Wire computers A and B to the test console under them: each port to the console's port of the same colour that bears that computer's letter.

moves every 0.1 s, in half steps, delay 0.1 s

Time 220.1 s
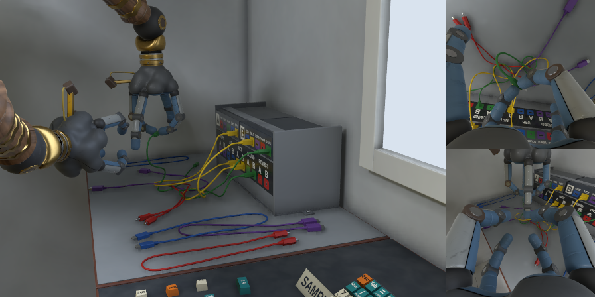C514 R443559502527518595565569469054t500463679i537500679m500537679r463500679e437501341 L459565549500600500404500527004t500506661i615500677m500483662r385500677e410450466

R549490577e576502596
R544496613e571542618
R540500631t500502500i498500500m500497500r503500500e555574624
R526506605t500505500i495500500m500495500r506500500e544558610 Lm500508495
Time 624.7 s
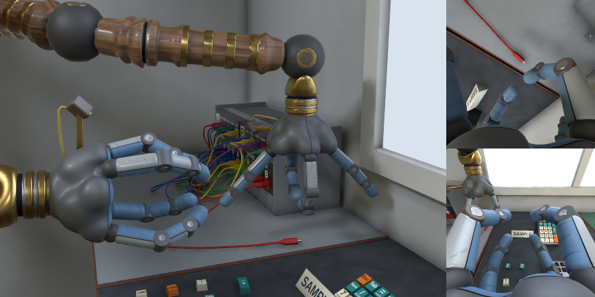C514 R494554401594509533518571431055t500463679i537500679m500537678r463500679e392487300 L541585466500600500487500599021t500521663i646500657m500480663r354500657e437500468

L496516498
L494536503
L491558505
L489568505
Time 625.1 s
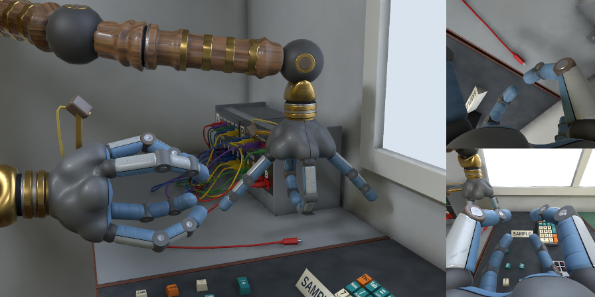C514 R494554401594509533517571431055t500463679i537500679m500537678r463500679e392487300 L541588466500600500487500599021t500521663i646500657m500480663r354500657e437502469

L489562503
L491550503e505518517
L494536503
L497526500
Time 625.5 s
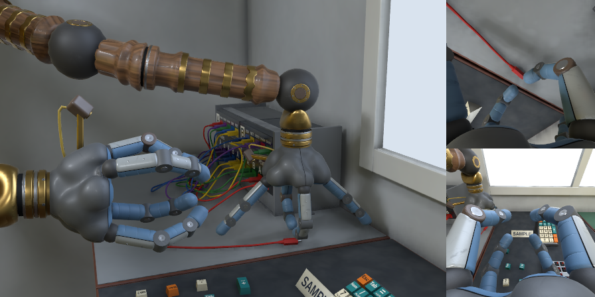C514 R494554401594509533517571431055t500463679i537500679m500537678r463500679e392487300 L539601468500600500487500599021t500521663i646500657m500480663r354500657e437509471

L497520497500502500500
L500518497t500497500m500503500
L500512497t500495500m500505500
L499506499t500495500m500505500
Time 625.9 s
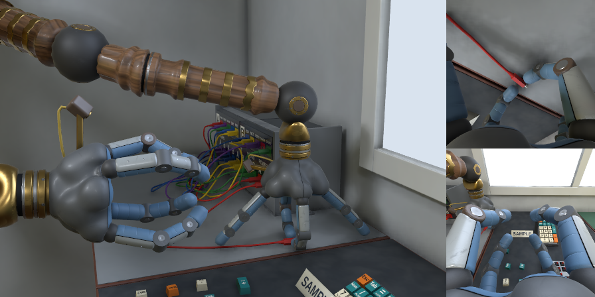C514 R494554401594509533517571431055t500463679i537500679m500537678r463500679e392487300 L538606468500600500488500599020t500520663i646500657m500480663r354500657e437511473

L499506499t500495500m500505500
Lt500495500m500505500
L499508499t500500501m501500500
Lt500498497i499500501m500505496r502500502
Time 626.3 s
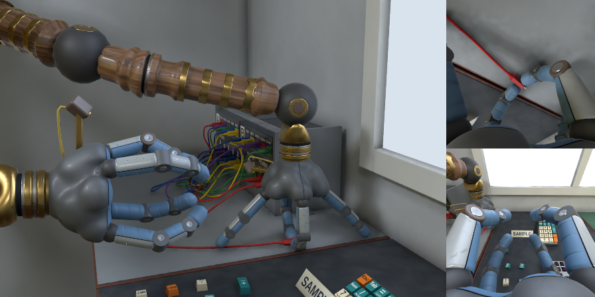C514 R494554401594509533517571431055t500463679i537500679m500537678r463500679e392487300 L539607468500600500488500599009t500514663i646500657m500485663r354500657e438511474

Li496500503r505500505
R500500497 L497504500t500497498i495500504r507500506
L497494500i495500504m500504498
L499484499i493500506m500505498
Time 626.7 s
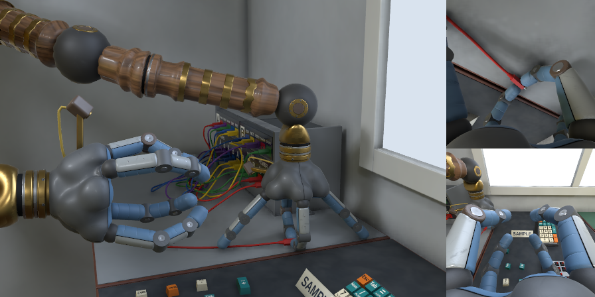C514 R494554401594509533517571431055t500463679i537500679m500537678r463500679e392487300 L539607468500600500488500599009t500514661i643500660m500486661r358500661e438511474

L499476499i493500505r504500503
R497502497 L497470497r505500503
L497464497t500497498i497500502m500505497r505500504
L497456497i496500503m500506496r506500504
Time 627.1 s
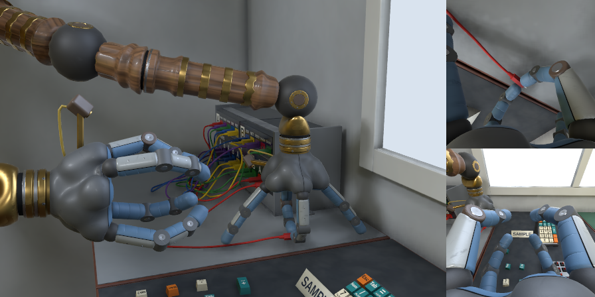C514 R494554401594509533517571431055t500463679i537500679m500537678r463500679e392487300 L539602468500600500488500599006t500513662i635500666m500487662r364500665e436509470

L486442494t500496498i494500504r506500504
L469432488t500495497i494500504m500507495e473468446
L442440478i495500503m500508494r505500503e451474423
L416456470t500494496i494500503m500509494r505500503e428488411
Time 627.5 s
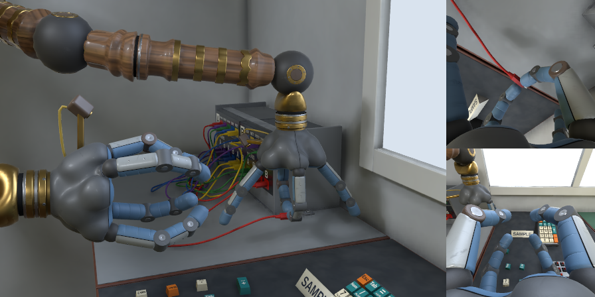C514 R494554402594509533517571431055t500463679i537500679m500537678r463500679e392487300 L536590467500600500488500599006t500513662i630500670m500487662r371500670e432504461

L403464465i495500503m500510493r506500503e420496413
L400464465t500493495i494500503m500511492r506500503e418494423
L399466467i494500503m500512492r506500503e418496432
L397468465t500492494i494500503m500512491r505500503e419492439
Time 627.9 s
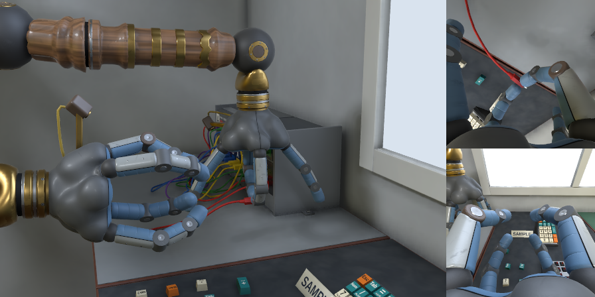C514 R494554401594509533517571431055t500463679i537500679m500537678r463500679e392487300 L516580461501600499488501599005t500512662i623500673m500487662r377500673e413502441

L399468467e419486445
R499502499 L399466472503498503500i497500502r504500502
R491502508500496500500e507512504 L404464498503488503500
R481504521500492500500e490526498 L414466532500476503500
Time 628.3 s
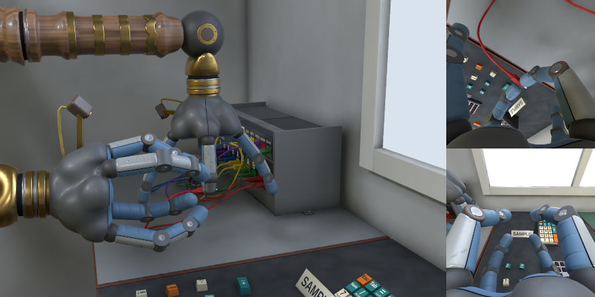C514 R494554402594509533517571431055t500463679i537500679m500537678r463500679e392487300 L495573454501600500487500599005t500512662i618500676m500488662r382500676e392500427

R469506540500488500500e499528501 L436472567500466503500
R459506559499482501500 L458478592501460504500
R447510575497478503500 L472482604501458504500e534490512
R440512585499474501500 L475484607501458501500e539490515
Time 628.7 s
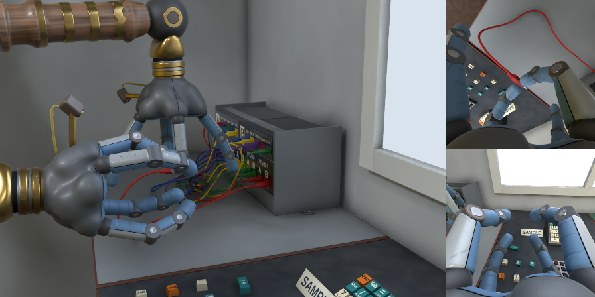C514 R488555411591510541523570433055t500463679i537500679m500537678r463500679e390492300 L480566467501600499464501593005t500512662i617500677m500488662r384500677e385498423

R436510592499472501500 L472484604501458501500e545488518
R433510592498472504500 L471482603501458501500e552490522
R433510592498472504500 L472480601501458501500e556492527
R434512593499470501500 L474482603503458503500e566490534
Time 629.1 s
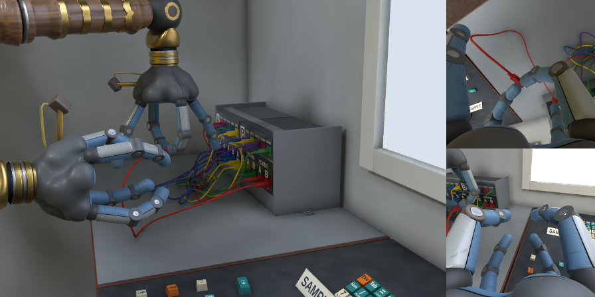C514 R474557432581512558534570437055t500463679i537500679m500537678r463500679e397494303 L475562491501600499437501578005t500512662i617500677m500488662r384500677e391496426

R434512593499470501500 L475484604501460501500e570492538
R436512592498472504500 L479488600503462500500e571494543
R436510592498472504500 L506508572503472500500
R437510591497472503500 L535532539501484501500
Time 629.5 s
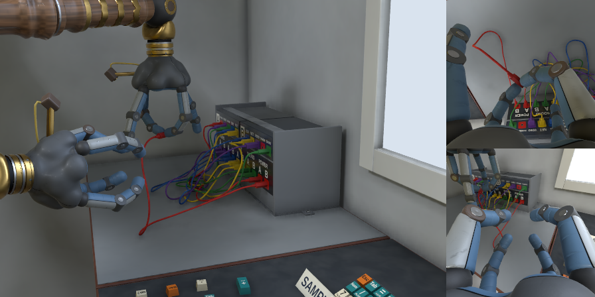C514 R460559453567515573546569444055t500463679i537500679m500537678r463500679e409498309 L470558514500600499416501555005t500512662i617500677m500488662r384500677e403494431

R443510579499474501500 L542538515501492501500
R453510567499478501500 L532532502
R464508549499484501500 L516518496
R472504532499488501500
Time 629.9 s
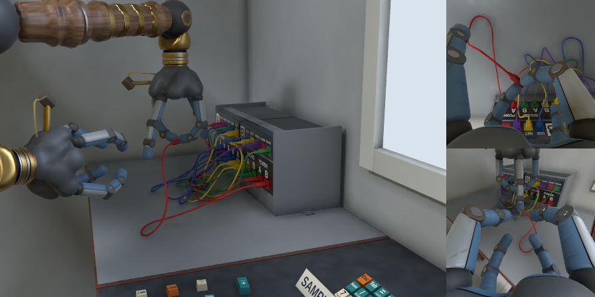C514 R447561472552517584554569452055t500463679i537500679m500537678r463500679e422503319 L478565520499600500412499548005t500512662i617500677m500488662r384500677e410497437

R486502514
R496502501
hold
hold
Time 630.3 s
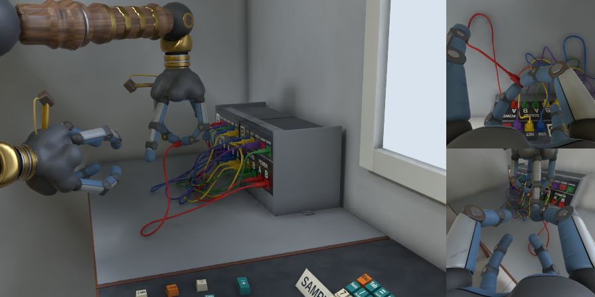C514 R444561477548518586556569455055t500463679i537500679m500537678r463500679e426504323 L478566519500600500412500548005t500512662i617500677m500488662r384500677e410497437

hold
hold
L497500497
hold
L497500497
L497500497
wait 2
R511496495
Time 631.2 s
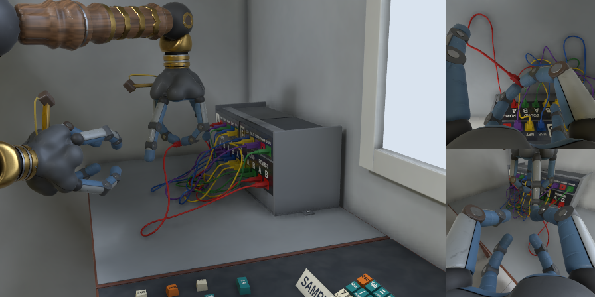C514 R444562477548518586556569455055t500463679i537500679m500537678r463500679e426504323 L478566519500600500412500548005t500512662i617500677m500488662r384500677e410497437

R527490496 Lt500493495i499500500m501511492r501500500
R545482498503498500500 Lt500494495
R558478505 Lm501510493
R562482532 Lm500510493
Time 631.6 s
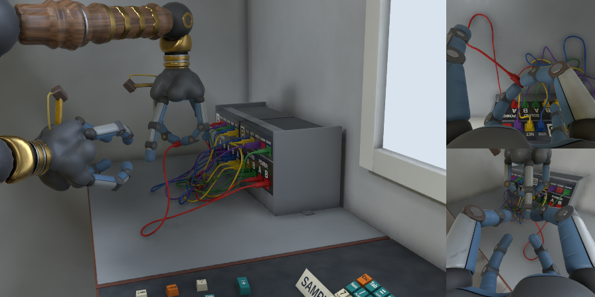C514 R451558478547517587556570456055t500463679i537500679m500537678r463500679e427500322 L478566519500600500412500548005t500512662i616500677m500488662r385500677e410497437

R561490566 Lt500494496
R563498600
R564502616t500503500i497500500m500498500r503500500 Lm500509493
R547506596t500506500i495500500m500496500r505500500
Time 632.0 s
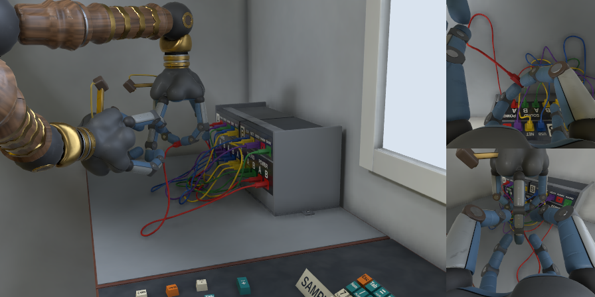C514 R466557495546517587557570456055t500463679i537500679m500537678r463500679e440499335 L478566519500600500412500548005t500512662i616500677m500488662r385500677e410498437

R528510561i495500500
R515520533t500506500i495500500m500496500r505500500
R511530520t500505500i495500500m500496500r505500500
R508532514t500505500i495500500m500496500r505500500
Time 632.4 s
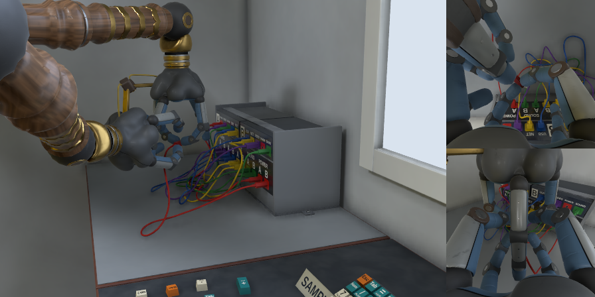C514 R472560508547517587556570456043t500470679i531500679m500533679r468500679e449502350 L478566519500600500412500548005t500512662i616500677m500488662r385500677e410497437

R505528511t500506500i495500500m500496500r505500500
R505520509t500505500i495500500m500496500r505500500
R503512506t500506500i495500500m500496500r505500500
Rt500506500i494500500m500495500r505500500 L497498497
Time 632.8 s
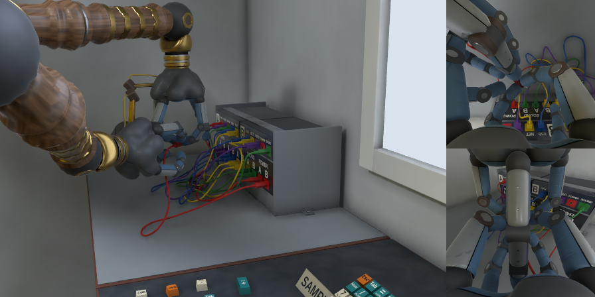C514 R474565511547517587556570456032t500477679i525500679m500528679r474500679e450507354 L478566519500600500412500548005t500512663i616500677m500488662r385500677e410497437

R499500499t500506500i494500500m500495500r505500500
Rt500506500i494500500m500495500r506500500 L499498496
R499498499t500506500i494500500m500495500r506500500 L500498497
Ri494500499m500495500r506500499 L499498499
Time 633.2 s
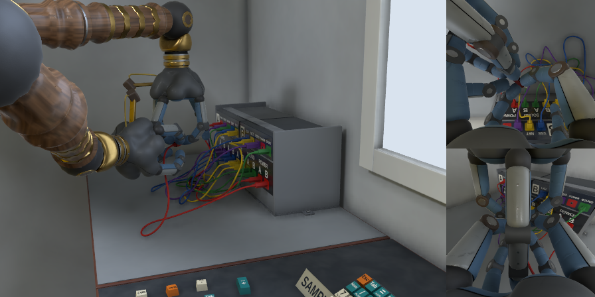C514 R474565511547517587556570456019t500484679i519500679m500523679r480500679e451507355 L478565519500600500412500548005t500512663i616500677m500488662r385500677e410497437

R501498499t500500499i494500499m500495500r506500499
R503498500i494500500m500495500r506500500 L497498497
R501498501i495500500m500495500r505500500 L497496497t500496497m501507495
R501498501i499500500m500494500r505500500 Lt500499499m500503498
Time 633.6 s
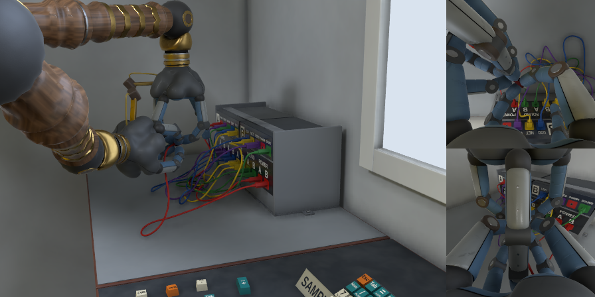C514 R475564512547517587556570456012t500485679i512500679m500517679r487500679e451507355 L478565519500600500412500548005t500512662i616500677m499487662r385500677e410497437

R501498501m500494499r501500499 L497498497t500501500m500499500
Rm500494499 L499498496t500502500
R499498499m500494499 L499498496t500502500m501498500
Rm500494499 L497498497t500503500m501497500
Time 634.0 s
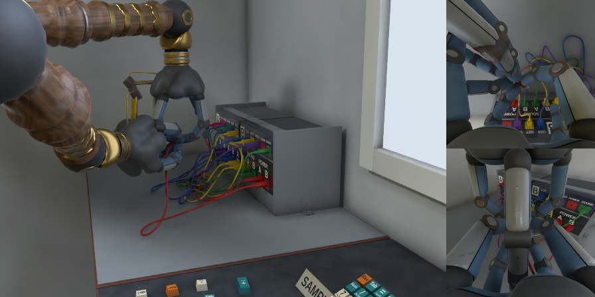C514 R475563512547517587556570456007t500485679i513500680m500512679r488500679e451506356 L478564519500600500412500548008t500514663i616500677m499487662r385500677e410497437

R497498497m500493501 L499496499t500506500i506500497m500494500r494500497
Rt500501500i496501498m500495499r502500499 L501486504i517500491m500494500r482500490
Rt500504498i491501495m500492494r507500496 L505476511i517500490r480500489e533482523
Rt500505497r508500496 L508466517i516500490r480500488e539474526
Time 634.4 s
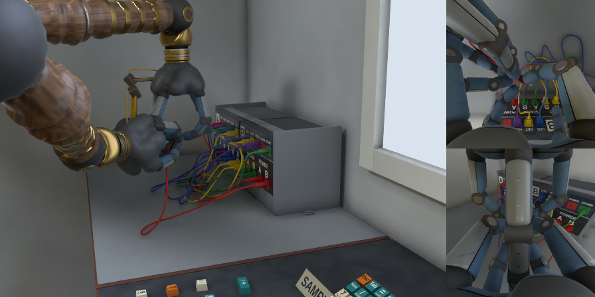C514 R475563512547517587556570456004t500485679i512499679m499509681r488500679e452506356 L478562520500600500412500548019t500520663i626500672m500481662r374500671e410496437

Rt500506497i491501495m501491494r509500496 L511456520t500501500i515500489r486500490
Rt500506497i490500495m500490494r509500495 L514440523i512500491r491500493
Rt500506497i489500495m500489494r510500495 L516428529r495500495
L516428531i504500497r497500497e551456542
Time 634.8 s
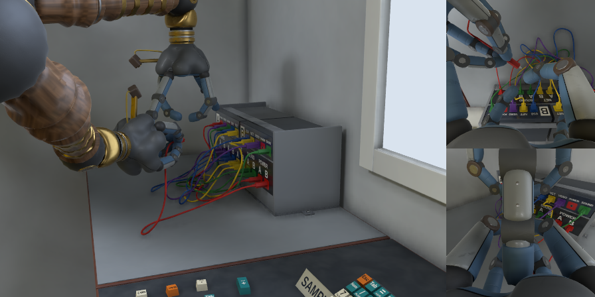C514 R475563512547517587556570456002t500487678i510500678m500508679r490500678e452506356 L482550526500600500412500548022t500521663i643500660m500480662r356500659e416490440

L515434530e549454542
Ri490500494 L512450521r497500497
L508468514r497500497
L503482506
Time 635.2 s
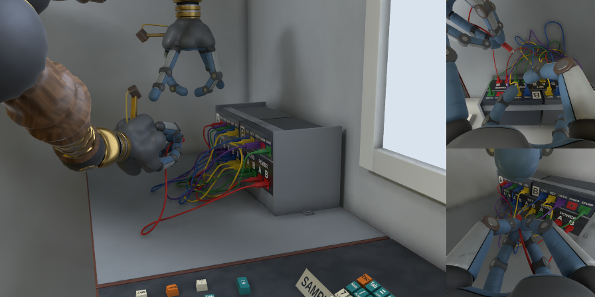C514 R475563512547517587556570456002t500487678i510500678m499508679r490500678e451506356 L485538532500600500412500548022t500521663i645500659m500479662r358500661e422482445

Li502500498r497500497
Lr497500497
Lr497500497
Lr494500495
hold
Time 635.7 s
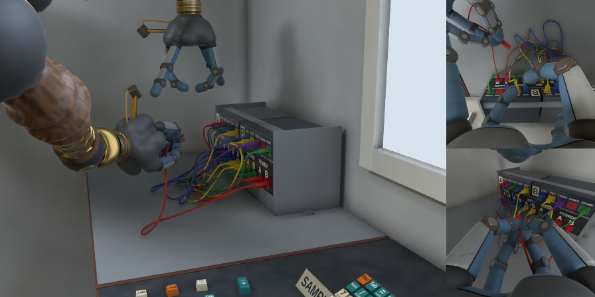C514 R475563512547517587556570456002t500487678i510500678m499508679r490500678e451506356 L485536532500600500412500548022t500521663i644500659m500479662r361500663e423480446

R502502496500510500500 L500494497r495500496
R502504493501524499500 L502480496r497500497
R503508492502540496500t500507497i489500494m501488493r511500494 L506466494500490500500
R504510490503554494500t500508496i487500493m501487492r512500493 L511458492500476500500
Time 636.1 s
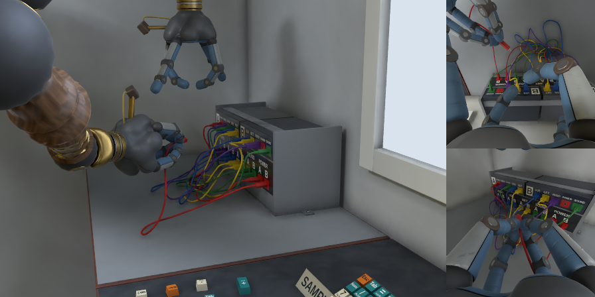C514 R476563511557516581551570450002t500487678i510500678m499508679r490500678e452508358 L486533532500600500412500547022t500521663i644500659m500480662r355500659e423480447

R506512489504564496500i486500492m501485491r514500492 L516474490500460500500
R509514489503566497500t500509495i485500491m501484490r515500491 L517502489500448500500e521500522
R523516492502564496500 L516524490501442499500e518510519
R541516499502558496500 L514536489501440499500e517514517
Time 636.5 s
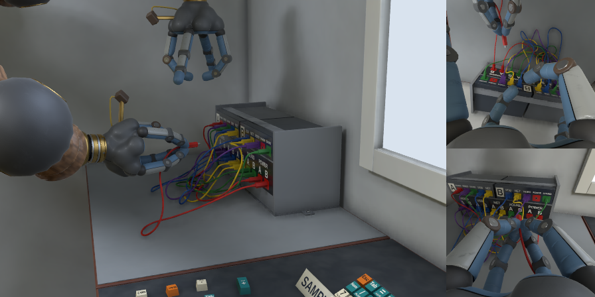C514 R480565509587513548527570434001t500487678i509500678m499508679r490500678e450529373 L490530531500600500401500516022t500521663i644500659m500479662r354500657e424478448

R558518508503544497500 L512536489500448500500
R569514517501524499500 L509526492499460499500
R572510520 L504516493499474499500
R568508518
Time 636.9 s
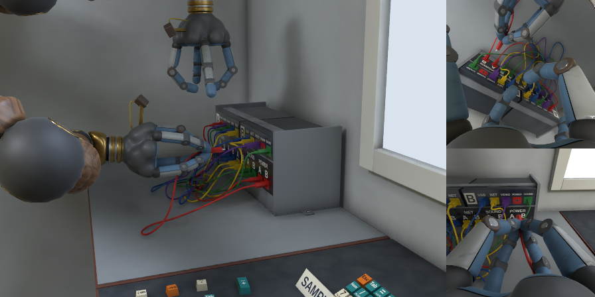C514 R494568511596511524510570429001t500487678i509500678m499508679r490500678e446542390 L492537529500600500402500480022t500521663i644500659m500479662r354500657e424481447

R558506517 L497502497
R545504512
R528502506
R511500503
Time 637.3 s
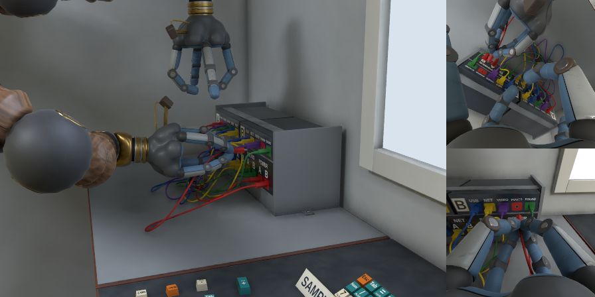C514 R506570514596511524510570429001t500487678i509500678m499508679r490500678e448540394 L492537529500600500402500478022t500521663i644500659m500479662r354500657e424482448

Rt500507496i487500493m501486492r512500493
Rt500506497i490500494m501489493r510500495
hold
hold
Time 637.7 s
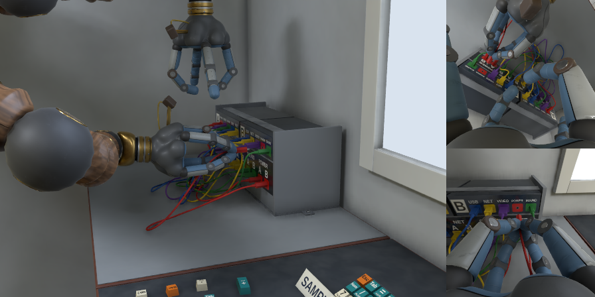C514 R506570515596511524510570429002t500487678i510500679m499508679r490500678e449540394 L492537529500600500402500478022t500521663i644500659m500479662r354500657e424481448

Ri489500494
hold
R497500497
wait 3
R513500502500498500500e502484523
R527500505500494500500
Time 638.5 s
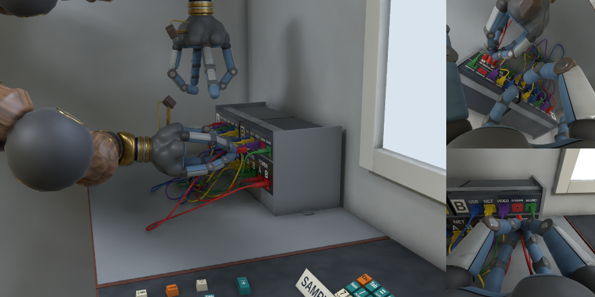C514 R506570515596511524510570429002t500487678i510500679m499509679r490501679e449540394 L492537529500600500402500478022t500521663i644500659m500479662r354500657e424481448

R531500506500492500500t500507496m501487492r511499493
R527502505501494501500i487500493m501486492r513499493
R520498503501496501500i488500494m501487493r511499494
R511498500t500506497i489500494m501488493r510499494
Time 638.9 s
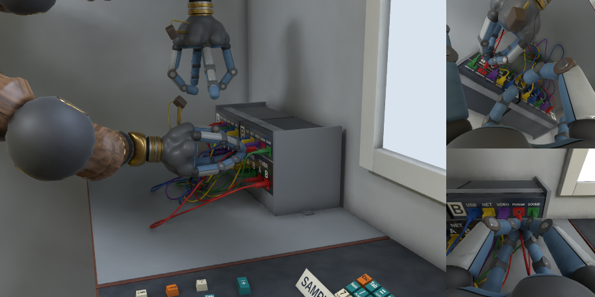C514 R512570517595511528513570430002t500488678i510500679m499509679r490501678e450536393 L492537529500600500402500478022t500521663i644500659m500479662r354500657e424481448

R508498500
R508500500r511499494
R508500500t500507496i488500493m501487492
R511500500t500508496i487500493m501486492r513499493
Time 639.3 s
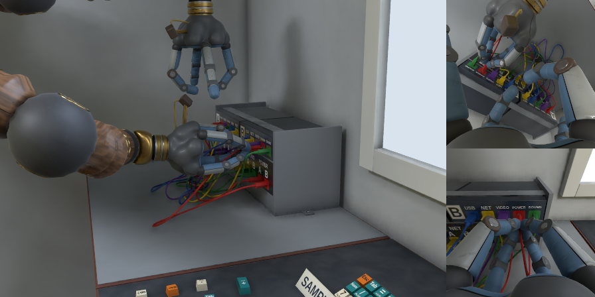C514 R515569517595512529513570430002t500487678i509500679m499508679r490501678e450535394 L492537529500600500402500478022t500521663i644500659m500479662r354500657e424481447

Rt500509495i486500491m501484490r515499491
Ri485500491m501483490
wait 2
R513502499t500514492i478500486m501476484r522499486
R518502499t500518488i472500480m501471478r528499480
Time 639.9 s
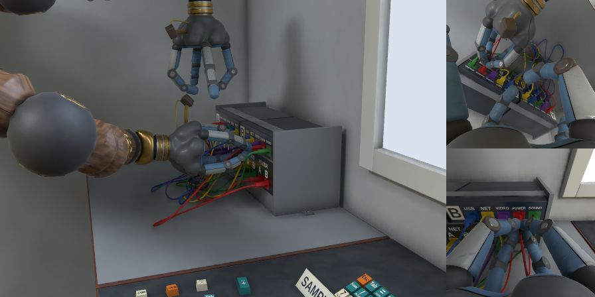C514 R515569518595512529513570430001t500488678i509500678m499508679r490501678e450535394 L492537529500600500402500478022t500521663i644500659m500479662r354500657e424481448

R523500500m501470478
R523500500t500518488r528499480
R527500499i472499480
R533500499
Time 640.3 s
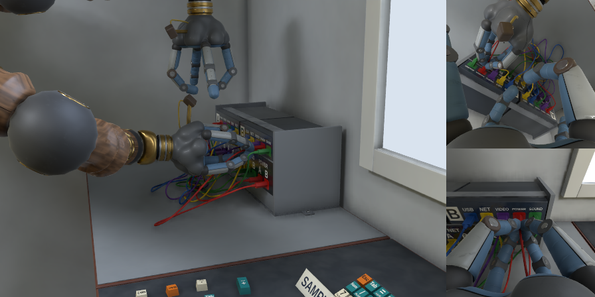C514 R517570518595512530513570430000t500488678i509501678m499508679r491501678e451534394 L492537529500600500402500478022t500521663i644500659m500479662r354500657e424481448

hold
hold
L498496513501508501500t500503500m500497500
L492488530501516501500t500509500m500491500
